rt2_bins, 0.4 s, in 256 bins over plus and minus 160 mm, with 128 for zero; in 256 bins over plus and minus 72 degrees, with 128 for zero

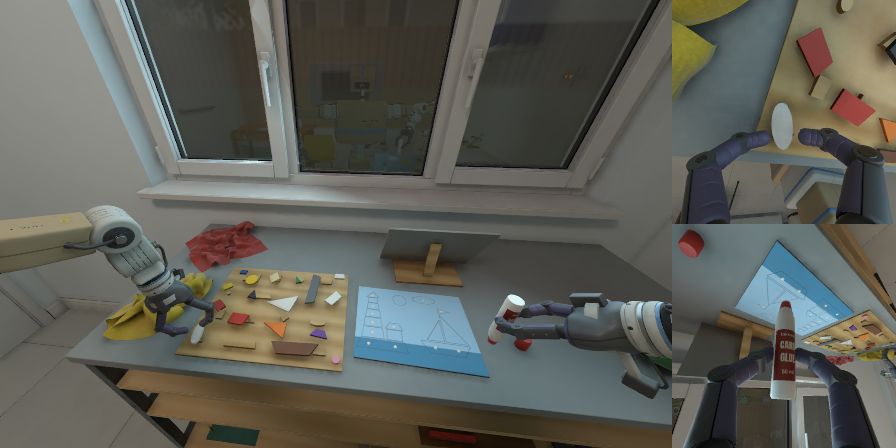R 440 -217 193, 50 48 -72, -68 73 1, 19, tips 0 -18 146, 0 18 146. L 360 448 28, 1 -24 -97, 52 -83 21, 28, tips 0 23 130, 0 -22 130. Base. Head 14 31. Camera 116 23 548, 83 21 -52, 25 -97 0

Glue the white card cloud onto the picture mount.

0 128 128 128 128 128 128 248 128 128 128 128 128 128 128 125 117 128 128 128 198 128 128 128 128 128 128 128 128 128 128 128
